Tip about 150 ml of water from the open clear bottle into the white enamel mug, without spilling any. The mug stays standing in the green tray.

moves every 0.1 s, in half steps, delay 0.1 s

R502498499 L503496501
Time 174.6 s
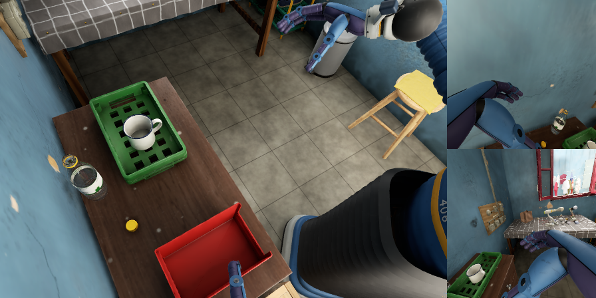C562 R550608379425561474462493592116t515473639i523611642m506611642r489611637e650612476 L495596248457558569586504550116t515527639i523389642m506389642r489389637e564651137

R490502495t500503501i500496500m500496500r500496500
R473510490t500505502i500497501m500498500
R453518480498498501500t500515505i500491502m500495501
R435526471t500501500i500499500m500499500 L502498499
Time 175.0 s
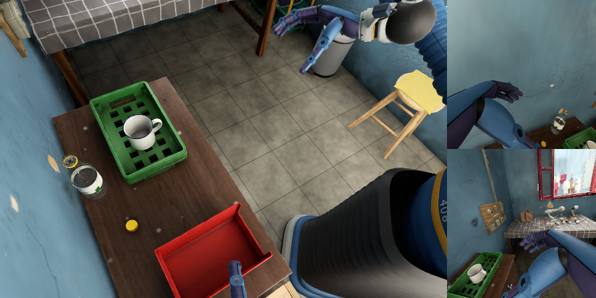C562 R546610377425561473462493592116t515477640i523608643m506608642r489608637e647613475 L495596248457558569586503550116t515527639i523389642m506389642r489389637e564651137

R422532467497498503500t500497499m500499500
R417536465497496503500
R417534465e425518472
R415536465499498503500e427514470
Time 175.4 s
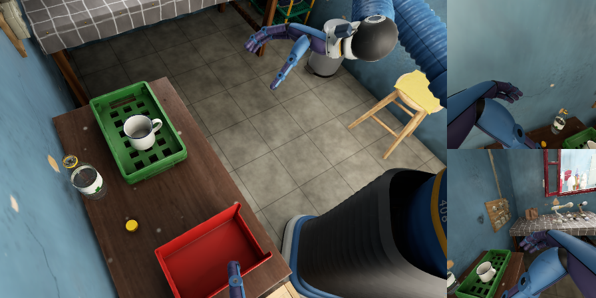C562 R529618369426560470459495591115t515476640i523607643m506607642r489608637e633616471 L495596248457558569586503550116t515527639i523389642m506389642r489389637e564651137

R414536463497498503500
R415538465496498501500
R415534465497496503500
R417534465
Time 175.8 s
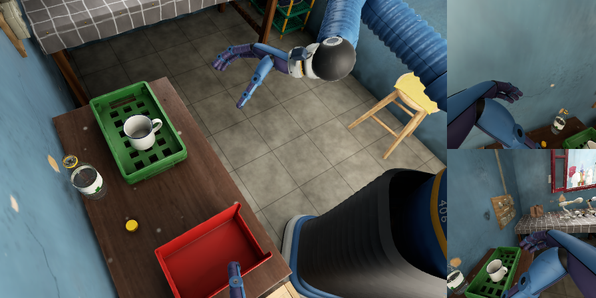C562 R510626361426559468458496591116t515476640i523607643m506607642r489608637e617619463 L495596248457558569586503550116t515527639i523389642m506389642r489389637e564651137

R417536465497498503500
R415538465497498503500
R415538465497496503500e441522456
R417536465
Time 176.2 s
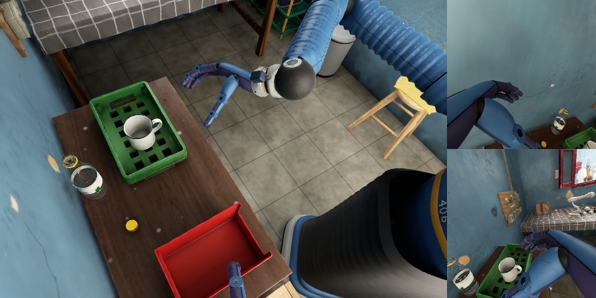C562 R491635352426557465456497590116t515476640i523607643m506607642r489608637e604625455 L495596248457558569586503550116t515527639i523389642m506389642r489389637e564651137

R417536465497498503500
R417538465497498503500
R415538465497498503500
R417538465496496501500
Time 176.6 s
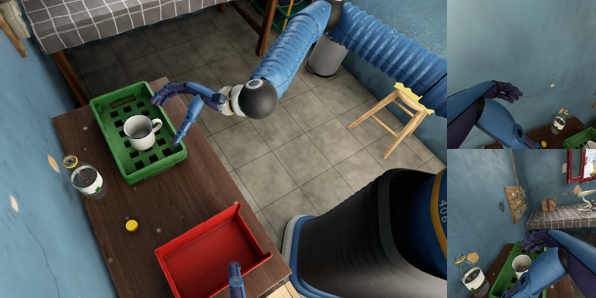C562 R472644343426556463454498589116t515476640i523607643m506607642r489608637e592629445 L495596248457558569586503550116t515527639i523389642m506389642r489389637e564651137

R417538466
R417538466497498503500
R423536466497498503500
R431534470497498503500
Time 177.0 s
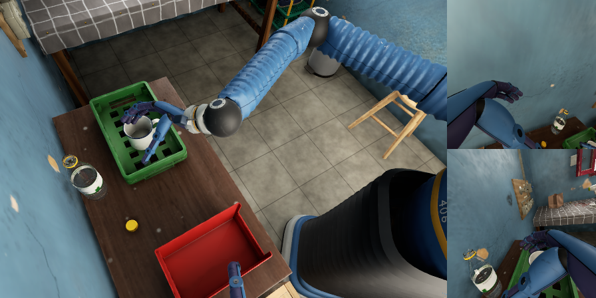C562 R454653335427555460452500588116t515476640i523607643m506607642r489608637e581635433 L495596248457558569586503550116t515527639i523389642m506389642r489389637e564651137

R443530475
R458524480
R475512489
R491502497
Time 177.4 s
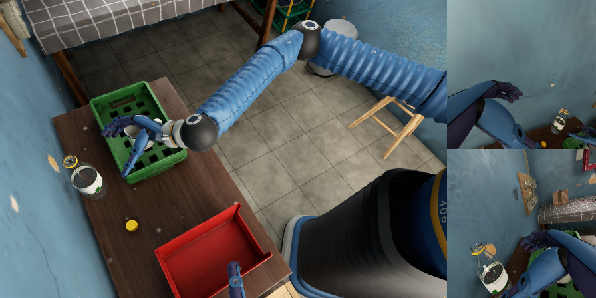C562 R442659329427554459451500587116t515476640i523607643m506607642r489608637e574639423 L495596248457558569586503550116t515527639i523389642m506389642r489389637e564651137

hold
hold
R503498503
hold
hold
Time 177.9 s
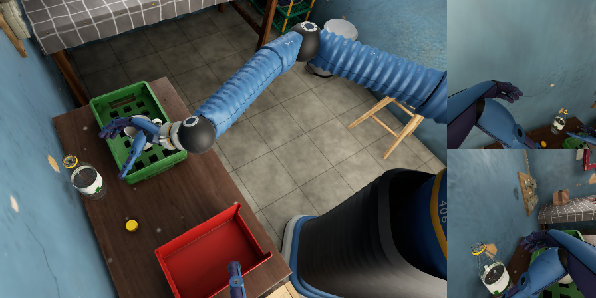C562 R442660329426553459451500587116t515476640i523607643m506607642r489608637e574639422 L495596248457558569586503550116t515527639i523389642m506389642r489389637e564651137

R505492503
R506492504
hold
hold
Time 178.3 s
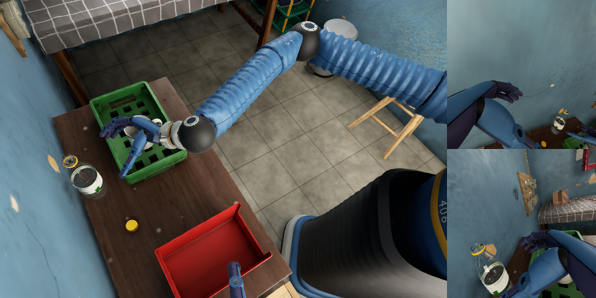C562 R442659329426553459451500587116t515476640i523607643m506607642r489608637e574639423 L495596248457558570586503550116t515527639i523389642m506389642r489389637e564651137

hold
R487512492t500503501i500497500m500497500r500497500
R470526480t500504501i500496500m500496500r500495500
R458538474t500504501i500496500m500495500r500495500
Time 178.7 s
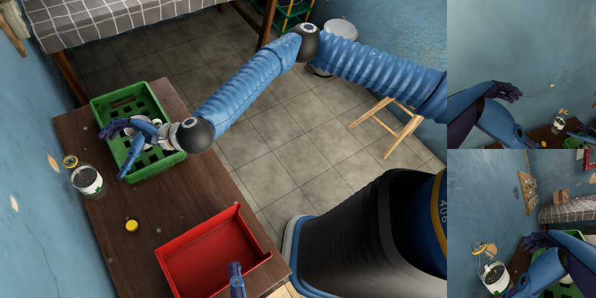C562 R440662328426553459451500587112t515478641i523605642m506605642r490606637e573640421 L496596248457558569586503550116t515527639i523389642m506389642r489389637e564651137

R451538472t500505500i500496500m500495500r500495500e469516445
R449536473t500505500i500496500m500495500r500495500
R451530474t500504500i500496500m500495500r500495500
R461526479t500504502i500496500m500495500r500495500
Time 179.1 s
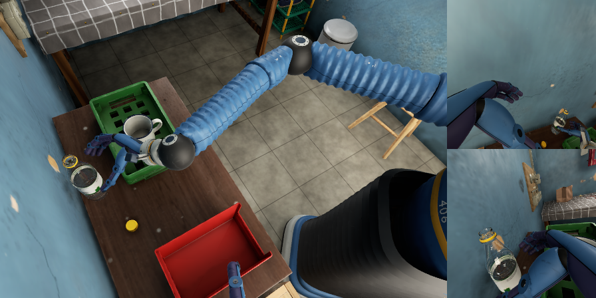C562 R429670321427554458451500587100t515485641i523600642m506599642r490599637e568643411 L495596248457558569586503550116t515527639i523389642m506389642r489389637e564651137

R474518485t500504501i500496500m500495500r500495500
R487508494t500503502i500496500m500495500r500495500
Rt500500501i500496500m500495500r500495500
Rt499500501i500496500m500495500r500495500
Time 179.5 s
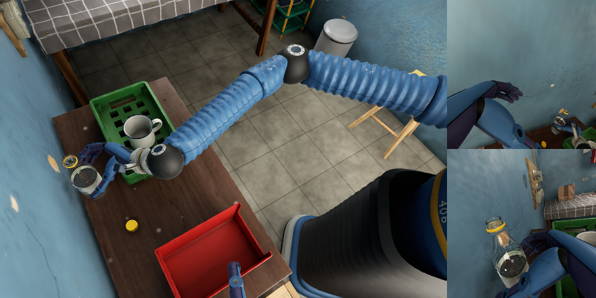C562 R423675318426554459451500587090t515488643i523595642m506593642r490593637e564645404 L495596248457558569586503550116t515527639i523389642m506389642r489389637e564651138

Rt500505498i500496500m500495500r500495500
Rt500506498i500496500m500495500r500495500
Ri500495500m500495500r500495500
R503496501t500504500i500495500m500495500r500495500
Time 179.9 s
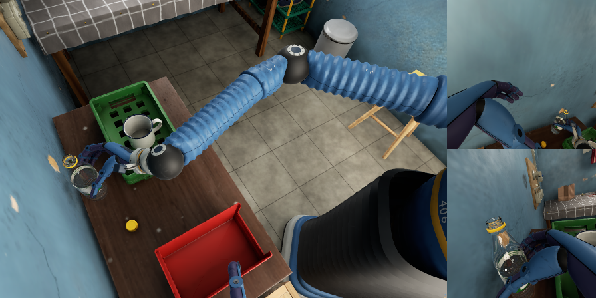C562 R423674318426553459451500587081t515492642i523590642m506586642r490586637e564645404 L495596248457558569586503550116t515527639i523389642m506389642r489389637e564651137

Rt500504501i500495500m500495500r500495500
Rt500499500i500495500m500495500r500495500
Ri500495500m500495500r500495500
Ri500495500m500495500r500495500
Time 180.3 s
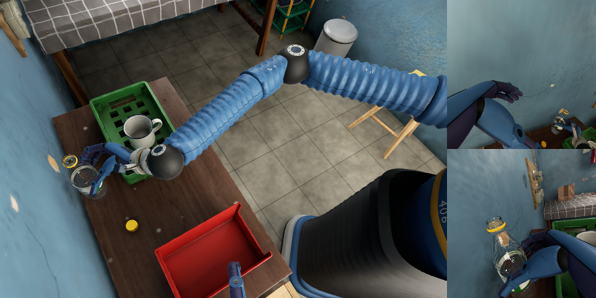C562 R424674318426553459451500587074t515493642i523583642m506580642r490580637e564645404 L495596248457558570586503550116t515527639i523389642m506389642r489389637e564651138

Ri500495500m500500499r500495500
Ri500495500r500495500
Ri500499500m500499500r500497500
Rt500512503i500494499m500495500
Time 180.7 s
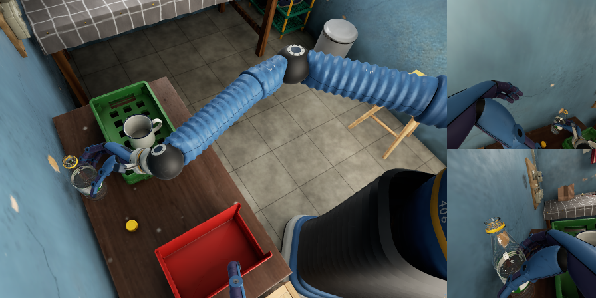C562 R423674319426553459451500587073t515492641i523579643m506579642r490574637e564645404 L495596248457558570586503550116t515527639i523389642m506389642r489389637e564651138

Rt500524505i499488497m500491498
Rt501533505i498482496m500490497
Rt501528504i498481496m500489497r500494499
Rr500493498
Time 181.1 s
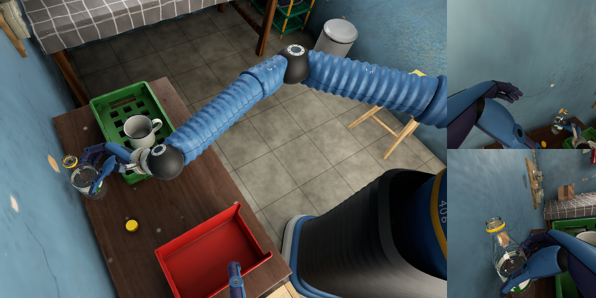C562 R424674319426553459451500587062t515501645i523578642m506578642r490574638e564645404 L495596248457558570586503550116t515527639i523389642m506389642r489389637e564651138

Ri499481495m500489497r500493498
Rt501522502r500495499
Rr500496499
R502494499
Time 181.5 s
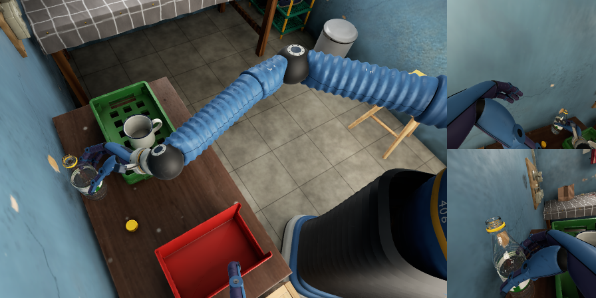C562 R423674319426553459451500587061t515501645i523577642m506577642r489572637e564645404 L495596248457558570586503550116t515527639i523389642m506389642r489389637e564651138

hold
R502494499
hold
hold
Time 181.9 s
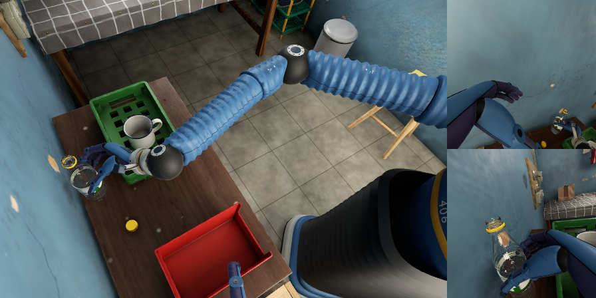C562 R423674318426554459451500587061t515501645i523577642m506577642r489572637e564645404 L495596248457558570586503550116t515527639i523389642m506389642r489389637e564651138

R510476505
R518456511
R529432518495500497500
R540424520487500492500t502521502i498482496r500497500
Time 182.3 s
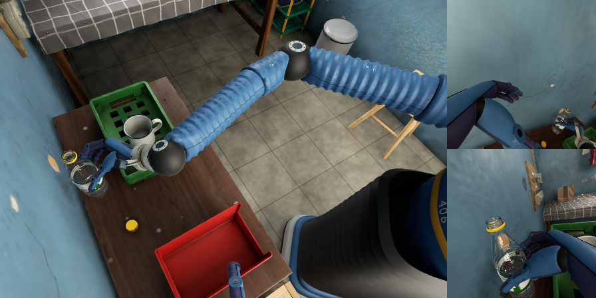C562 R426669320426553459451501587061t515501645i523577642m506577642r489572637e565643406 L495596248457558570586503550116t515527639i523389642m506389642r489389637e564651138

R543428521477498489500
R541444522472498484500
R541460522468500481500r501499500
R543468521468498481500
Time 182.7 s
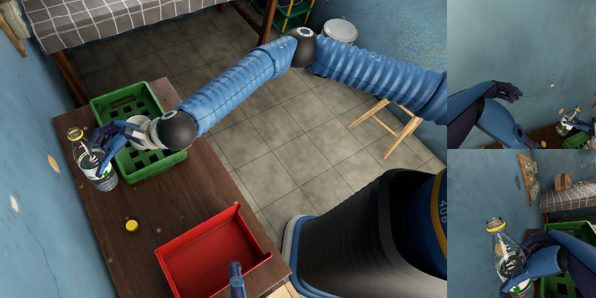C562 R434656323432553449452520585061t515500644i523577642m506576642r489572638e569639414 L496596248457558570586503550116t515527639i523389642m506389642r489389637e564651137

R547476520469498483500
R549482521467498484500
R552488523466498482500
R552494525468500481500t500521503m500491498r500497499
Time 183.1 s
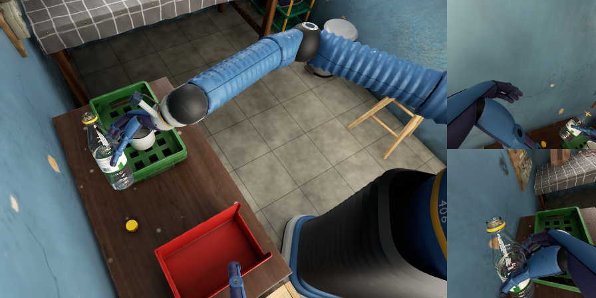C562 R444652327439548437456546577061t515501644i523577642m506577642r490573638e574641423 L495596248457558570586503550116t515527639i523389642m506389642r489389637e564651137

R554500522468500481500
R553504520466498482500
R549508521466498482500
R547512520468498481500
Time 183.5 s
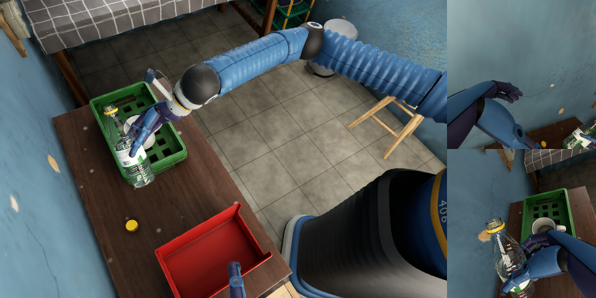C562 R455653331445540426464568564060t514502645i523577642m506577642r490573637e582646432 L495596248457558570586503550116t515527639i523389642m506389642r489389637e564651137

R542514518468498481500
R537516515467500484500t502519502
R529518511470500485500
R518518511474498485500
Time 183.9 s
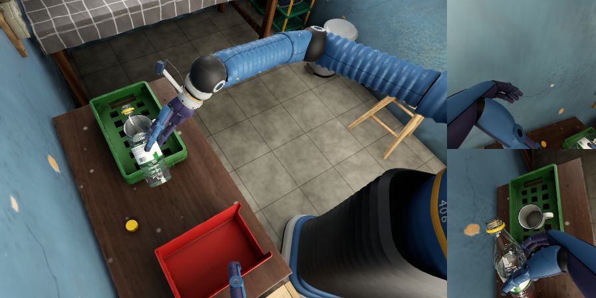C562 R464656334450529418474585546060t514502645i523577642m506577642r490573637e588654438 L495596248457558570586503550116t515527639i523389642m506389642r489389637e564651137

R510514505480498490500
R505510503485500492500t502518502
R505502503
hold
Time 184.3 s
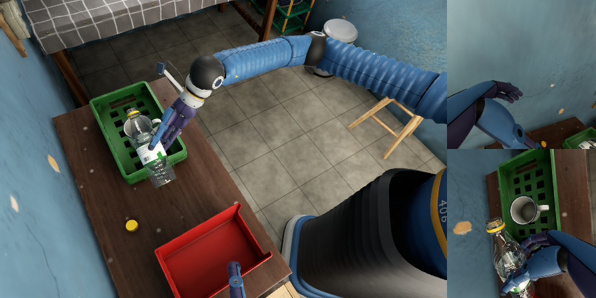C562 R465659335452522415481592534060t514502645i523577642m506577642r490573637e591660440 L495596248457558570586503550116t515527639i523389642m506389642r489389637e564651137

hold
R503496501497500499500
hold
hold
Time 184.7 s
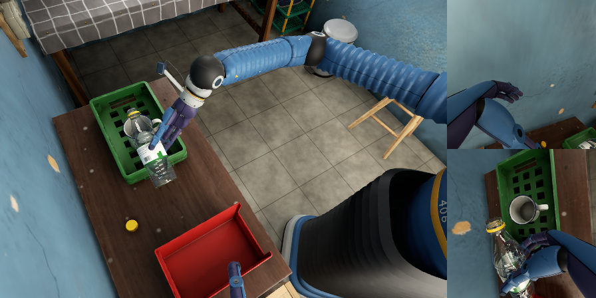C562 R466659335452521415482592533061t514502645i523577642m506577642r490573637e592661440 L495596248457558570586503550116t515527639i523389642m506389642r489389637e564651137

R504502501493500498500
R508508499485500494500
R509512501480502490500
R509512501480502490500
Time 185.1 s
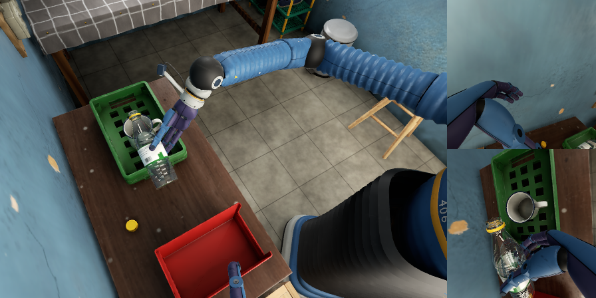C562 R466661335453517414485595527061t515502645i523577642m506577642r490573637e592663440 L495596248457558570586503550116t515527639i523389642m506389642r489389637e564651137

R506512500477502489500
R504506501475500487500t501526502i499483496m500491497
R503504501480500490500
R503498501485500492500
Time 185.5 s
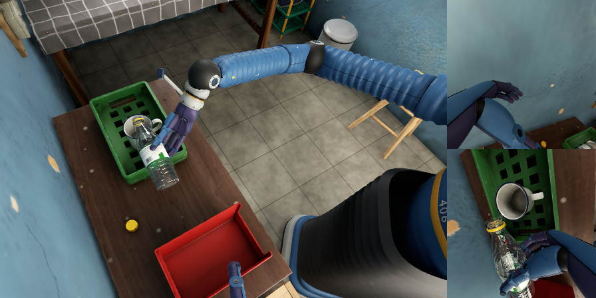C562 R467663334453507412494599511060t515502645i523578642m506577642r490573637e594669439 L495596248457558569586503550116t515527639i523389642m506389642r489389637e564651137

R504496499490500495500
hold
R503494501
R503494501498500501500
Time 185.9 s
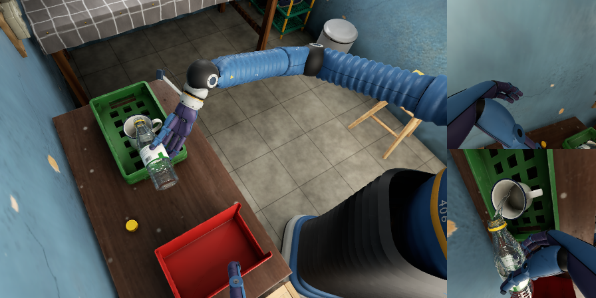C562 R467663334453504412497600506060t515504645i523578643m506578642r490573637e595671439 L495596248457558570586503550116t515527639i523389642m506389642r489389637e564651137

hold
R503496501
R503496501497500499500
hold
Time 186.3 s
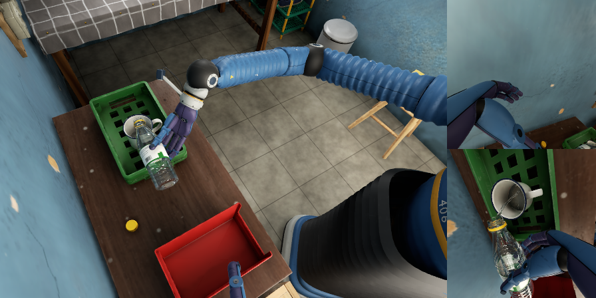C562 R467663334453503412497600505060t515504645i523578643m506578642r490573637e595672439 L495596248457558569586503550116t515527639i523389642m506389642r489389637e564651137

hold
hold
R503494501498500501500
hold
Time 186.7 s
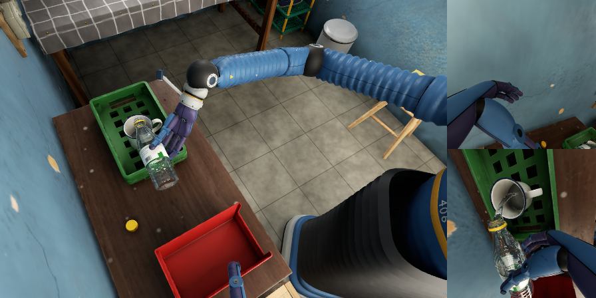C562 R467663334453503412498600504060t515504645i523578643m506578642r490573637e595672439 L495596248457558570586503550116t515527639i523389642m506389642r489389637e564651137

hold
R503496501497500499500
hold
hold
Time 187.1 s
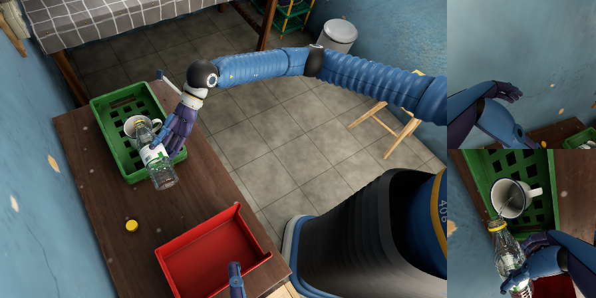C562 R467663334453502412498600503060t515504645i523578643m506578642r490573637e595672438 L495596248457558570586503550116t515527639i523389642m506389642r489389637e564651137

hold
hold
R503494503497500499500
R503494503495500497500
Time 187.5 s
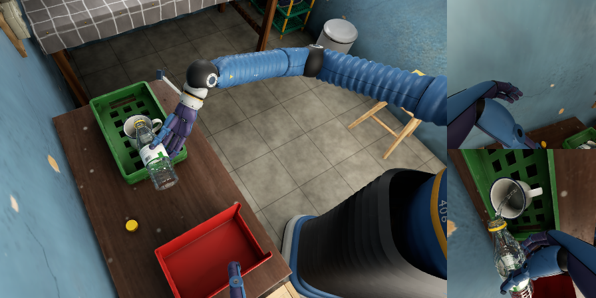C562 R467663334453502412498600503060t515504645i523578643m506578642r490573637e595672438 L495596248457558570586503550116t515527639i523389642m506389642r489389637e564651137

R501494502495500497500
hold
R503496501498500501500
hold
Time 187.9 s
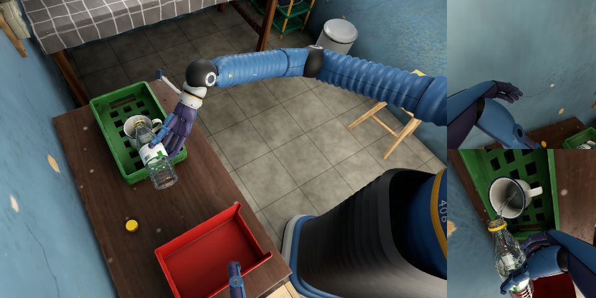C562 R467663334453500412500600500060t515504645i523578643m506578642r490573637e595673438 L495596248457558570586503550116t515527639i523389642m506389642r489389637e564651137

R503496501497500499500
R503494501
hold
hold
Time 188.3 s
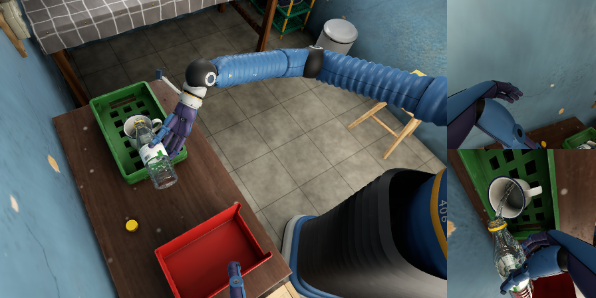C562 R467663334453500412501600499060t515504645i523578643m506578642r490573637e595673438 L495596248457558570586503550116t515527639i523389642m506389642r489389637e564651137

R503494501498500501500
hold
R503496501497500499500
hold
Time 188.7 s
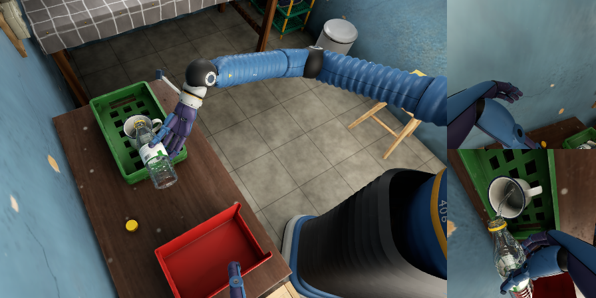C562 R467662334453499412501600498060t515504645i523578643m506578642r490573637e595674438 L495596248457558570586503550116t515527639i523389642m506389642r489389637e564651137

hold
hold
R503494501498500501500
R503494501497500499500
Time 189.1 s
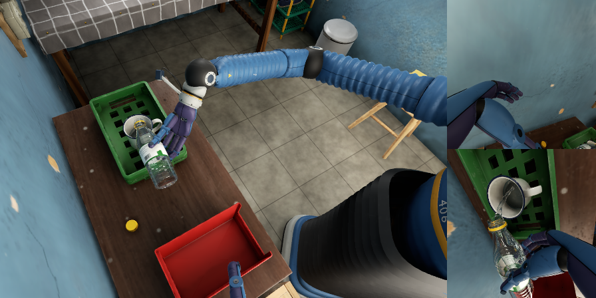C562 R467663334453499412501600498060t515504645i523578643m506578642r490573637e595674438 L495596248457558570586503550116t515527639i523389642m506389642r489389637e564651137

hold
hold
R503494501498500501500
hold
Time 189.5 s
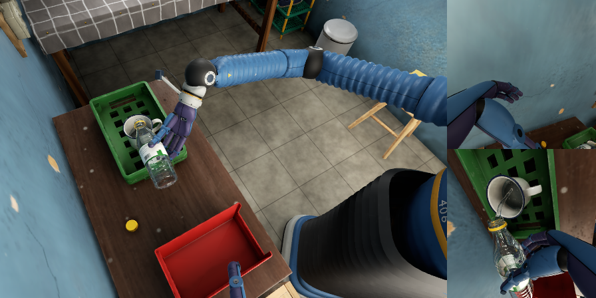C562 R467662334453498412502600497060t515504645i523578643m506578642r490573637e595674438 L495596248457558570586503550116t515527639i523389642m506389642r489389637e564651137

hold
hold
hold
R503496503497500499500
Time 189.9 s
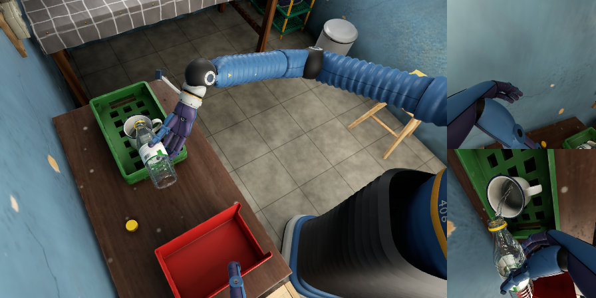C562 R467662334453498412502600496060t515504645i523578643m506578642r490573637e595674438 L495596248457558570586503550116t515527639i523389642m506389642r489389637e564651137

hold
R503494501
hold
R503494501497500499500
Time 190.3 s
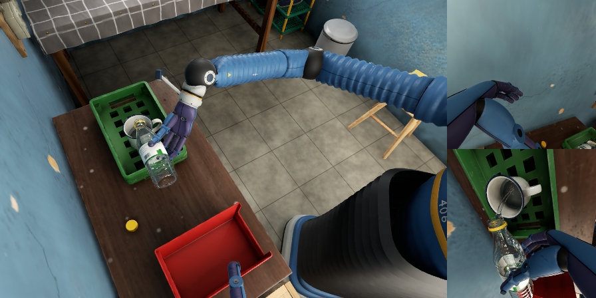C562 R467662335453497412503600495060t515504645i523578643m506578642r490573637e595674438 L495596248457558569586503550116t515527639i523389642m506389642r489389637e564651137

hold
hold
R503498501508500506500
R504500499518500511500
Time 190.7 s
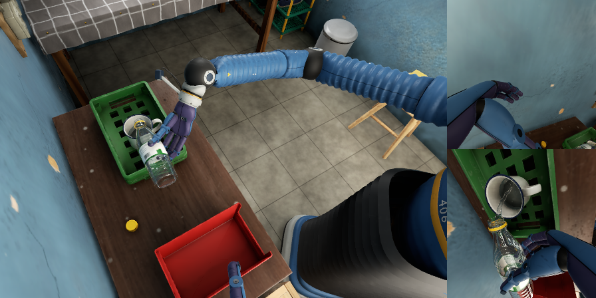C562 R467662335453497412503600495059t515504645i523578643m506578642r490573637e595675438 L495596248457558569586503550116t515527639i523389642m506389642r489389637e564651137

R504496499526500515500
R503494501528500516500
R501486504531500517500
R503478503533500516500
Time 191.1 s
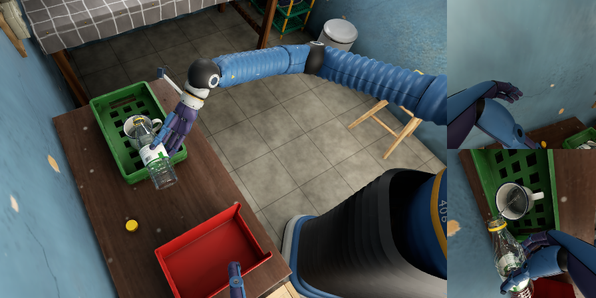C562 R467663335453508412492599514060t515503645i523578643m506578642r490573637e595670439 L495596248457558570586503550116t515527639i523389642m506389642r489389637e564651137

R501466504533500516500
R499462503533500516500
R492464501531500517500
R486468496531500517500
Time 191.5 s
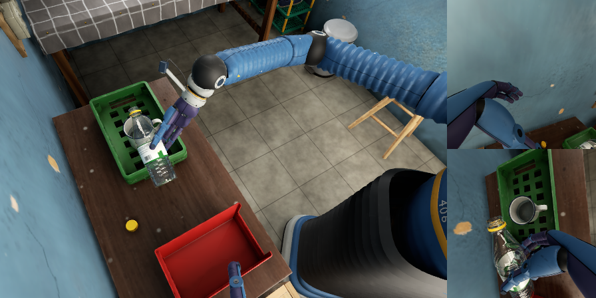C562 R466657335451523416479590537060t515503645i523578643m506578642r490573637e592660440 L495596248457558570586503550116t515527639i523389642m506389642r489389637e564651137

R480470490531500517500
R473472488531502517500
R466476486531502517500
R462480487531500517500
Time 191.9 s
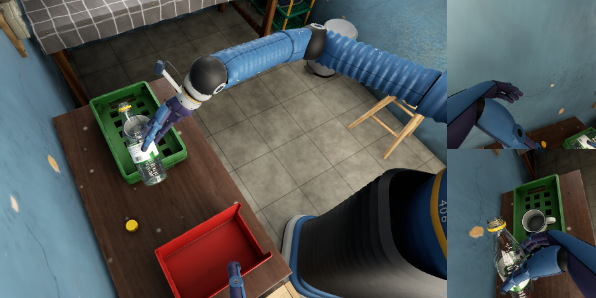C562 R460653333447535423468576557059t514503645i523578643m506578642r490573637e587651437 L495596248457558569586503550116t515527639i523389642m506389642r489389637e564651137

R460484486533500516500
R459486484533502516500
R456490483532502519500
R456496483532500519500
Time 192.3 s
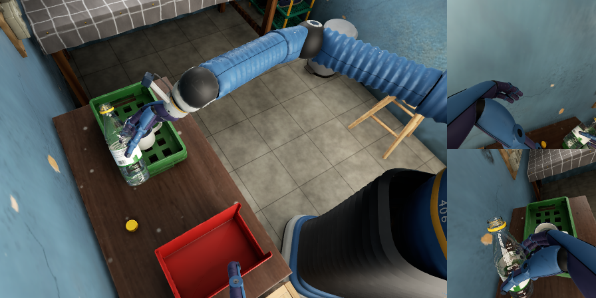C562 R450651330442546433460555573059t514503645i523578643m506578642r490573637e580644430 L495596248457558569586503550116t515527639i523389642m506389642r489389637e564651137

R457500485531500517500
R459504484531500517500
R461512484532502519500
R465518482532502519500
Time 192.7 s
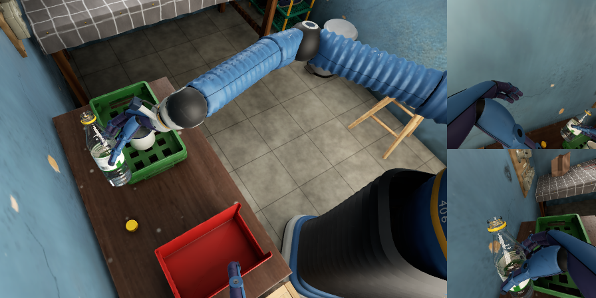C562 R440653327436552444453531583059t514503645i523578643m506578642r490573637e574639422 L495596248457558569586503550116t515527639i523389642m506389642r489389637e564651137

R465528484531502517500
R465536484529500518500
R466548482526500515500
R469558483521500512500
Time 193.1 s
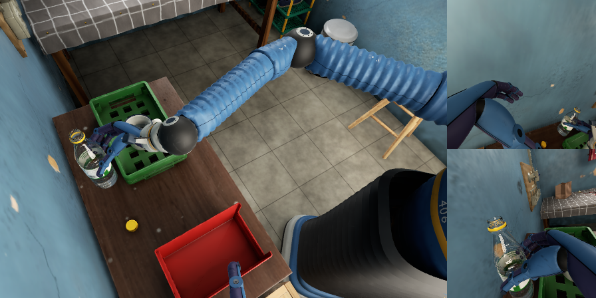C562 R432660324428555456451505587059t514503645i523578643m506578642r490573637e569639414 L495596248457558569586503550116t515527639i523389642m506389642r489389637e564651137

R476554485511500507500
R484544491
R490528495
R495520497
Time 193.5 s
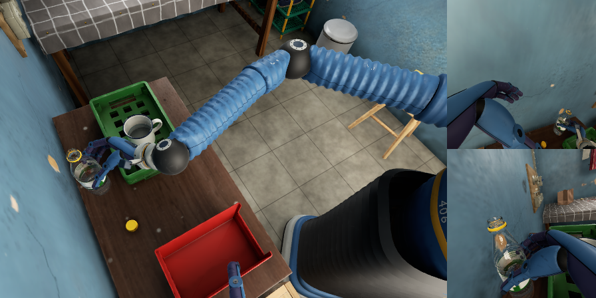C562 R426672321426555460451497587059t514503645i523578643m506577642r490573637e566644407 L495596248457558569586503550116t515527639i523389642m506389642r489389637e564651138

R500508500
R502500499
hold
hold
